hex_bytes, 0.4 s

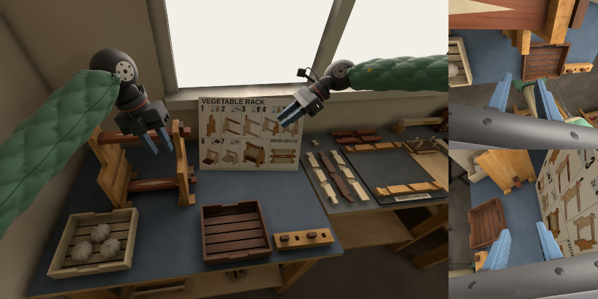R 207 435 559, -70 70 -17, -4 20 98, 40. L -157 402 388, 30 95 -11, 95 -30 -3, 35. Camera 711, 2 72 69, 100 -2 0

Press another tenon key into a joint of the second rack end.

3E991158D9079CD9B7A3179EAE4A84749790E69AEC
